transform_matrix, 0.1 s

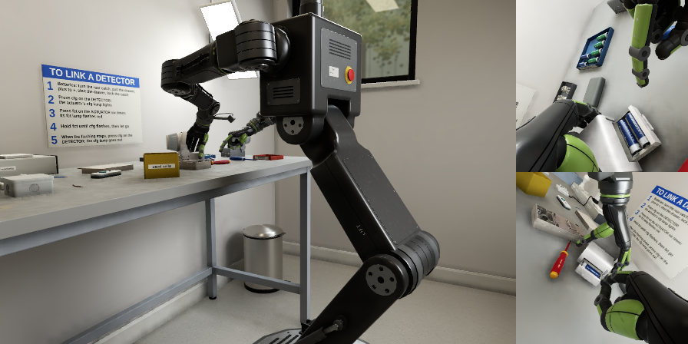R 559 -228 884, 14 26 -96, 45 84 29, 0, tips 33 78 94, 29 110 121, 6 40 64, -10 37 59, -22 37 54. L 603 -65 886, 10 20 -97, -88 48 1, 96, tips 15 13 123, 21 -105 124, 4 -106 125, -13 -107 122, -28 -104 102. Base. Camera -536 892 988, 64 -76 -12, -76 -65 -1
right matrix: -0.884 0.448 0.136 0.559 0.468 0.844 0.261 -0.228 0.002 0.295 -0.956 0.884; gripper: 0.000; thumb: 0.033 0.078 0.094; index: 0.029 0.110 0.121; middle: 0.006 0.040 0.064; ring: -0.010 0.037 0.059; little: -0.022 0.037 0.054
left matrix: -0.465 -0.879 0.103 0.603 -0.855 0.476 0.204 -0.065 -0.229 0.007 -0.973 0.886; gripper: 0.096; thumb: 0.015 0.013 0.123; index: 0.021 -0.105 0.124; middle: 0.004 -0.106 0.125; ring: -0.013 -0.107 0.122; little: -0.028 -0.104 0.102
base: 0.000 0.000 0.000

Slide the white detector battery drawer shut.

right matrix: -0.884 0.448 0.136 0.559 0.468 0.844 0.262 -0.229 0.003 0.295 -0.956 0.884
left matrix: -0.465 -0.879 0.103 0.602 -0.855 0.476 0.204 -0.065 -0.228 0.006 -0.974 0.887; gripper: 0.092; thumb: 0.015 0.008 0.125; index: 0.021 -0.096 0.126; middle: 0.004 -0.101 0.125; ring: -0.013 -0.102 0.122; little: -0.028 -0.101 0.104
